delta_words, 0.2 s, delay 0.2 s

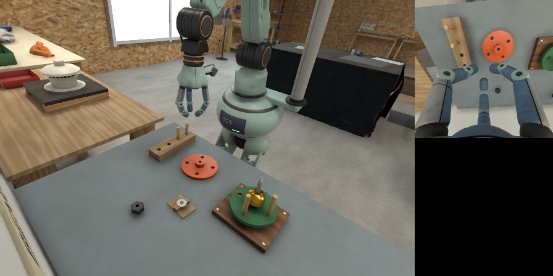R -26 311 629, 1 100 0, 25 0 -97, 25, tips 0 -20 146, 18 10 146, -18 10 147. Base. Camera 1312, 5 55 84, 100 -9 0

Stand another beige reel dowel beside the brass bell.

R left 43 down 45 away 72 cw 5 open 1t500500499i500500499m500500500 B500500500
